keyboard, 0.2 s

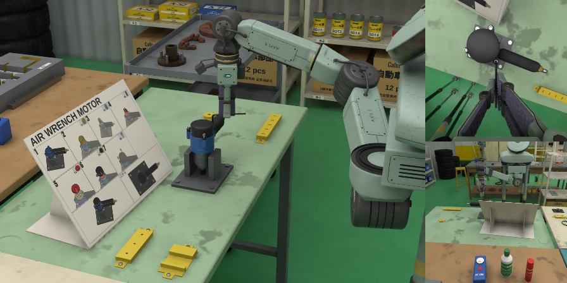R 29 711 1607, -1 100 1, 0 -1 100, 3. Base. Camera 905, -1 45 89, 100 1 0

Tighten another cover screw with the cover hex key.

> a5 s15 e24 x2
